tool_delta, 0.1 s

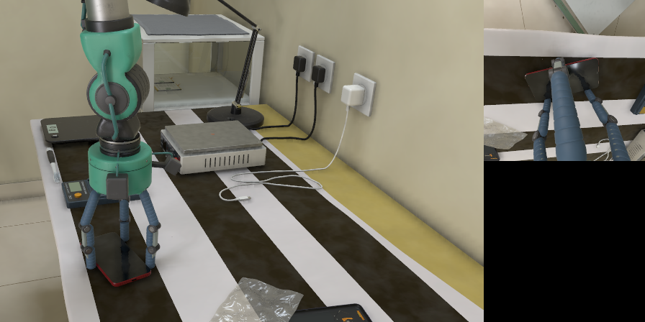R -169 561 829, 0 100 0, -92 0 40, 97. Camera 1242, 3 41 91, 100 -7 0

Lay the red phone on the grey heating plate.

R498500480500500500494
